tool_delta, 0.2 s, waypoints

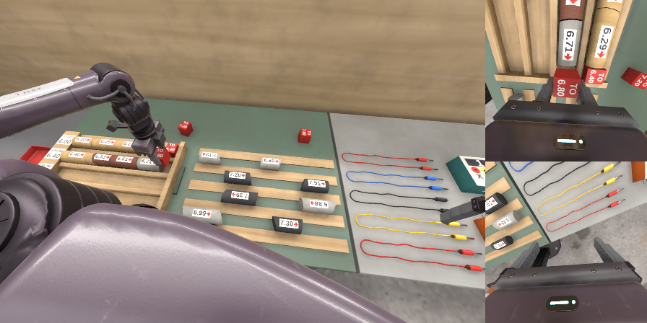R 486 396 89, 0 100 0, 90 0 -44, 110. L -291 543 377, 0 100 0, 12 0 99, 46. Base. Head 26 57. Camera 653, 0 84 54, 100 0 0

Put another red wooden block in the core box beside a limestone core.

R500500500 L500501509500500500484 B500500500
